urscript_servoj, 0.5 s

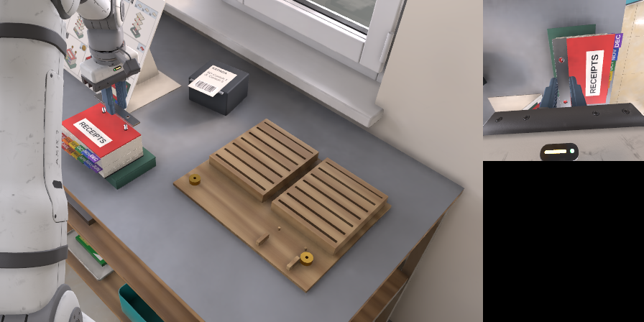R joints -36 42 88 0 50 -44, 547 354 143, 0 0 -100, -99 17 0, 19. Torso joints 480. Camera -30 -309 826, 62 36 -70, 56 -83 6
servoj([-0.6291, 0.7266, 1.5385, -0.0028, 0.8809, -0.7726])
rq_move(211)
set_torso([0.480])

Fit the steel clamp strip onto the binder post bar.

servoj([-0.6426, 0.7509, 1.5278, 0.0019, 0.8646, -0.7623])
rq_move(255)
